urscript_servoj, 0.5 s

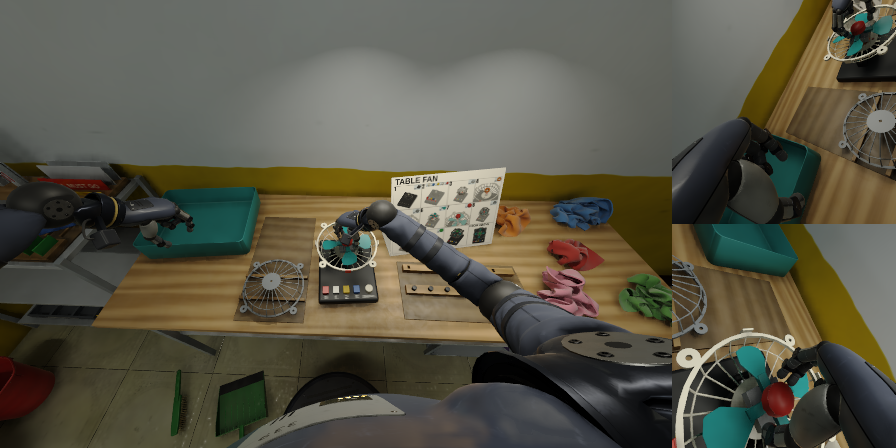R joints 27 31 -39 102 33 -67 12, 539 -143 148, -1 -3 -100, 88 48 -2, 52, tips 15 13 125, 24 80 125, 6 80 125, -10 40 66, -21 39 59. L joints 70 71 -74 106 88 -52 -17, 531 298 304, 6 6 -100, -68 74 0, 26, tips 15 -19 124, 15 -76 125, 6 -44 74, -10 -40 66, -21 -39 60. Torso joints 845. Camera 125 -16 751, 62 -13 -77, -21 -98 0
servoj([0.4685, 0.5497, -0.6783, 1.7733, 0.5765, -1.1773, 0.2042]) # right
rq_move(117) # right
set_thumb([0.015, 0.013, 0.125]) # right
set_index([0.024, 0.080, 0.125]) # right
set_middle([0.006, 0.080, 0.125]) # right
set_ring([-0.010, 0.040, 0.066]) # right
set_little([-0.021, 0.039, 0.059]) # right
servoj([1.2190, 1.2365, -1.2840, 1.8436, 1.5442, -0.9114, -0.2954]) # left
rq_move(186) # left
set_thumb([0.015, -0.019, 0.124]) # left
set_index([0.015, -0.076, 0.125]) # left
set_middle([0.006, -0.044, 0.074]) # left
set_ring([-0.010, -0.040, 0.066]) # left
set_little([-0.021, -0.039, 0.060]) # left
set_torso([0.845])

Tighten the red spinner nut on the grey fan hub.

servoj([0.7460, 0.5626, -0.8185, 1.3707, 1.4172, -1.2908, -1.0892]) # right
rq_move(116) # right
set_index([0.024, 0.080, 0.126]) # right
set_middle([0.006, 0.081, 0.126]) # right
servoj([1.2190, 1.2360, -1.2842, 1.8427, 1.5440, -0.9118, -0.2957]) # left
rq_move(185) # left
set_ring([-0.010, -0.041, 0.066]) # left
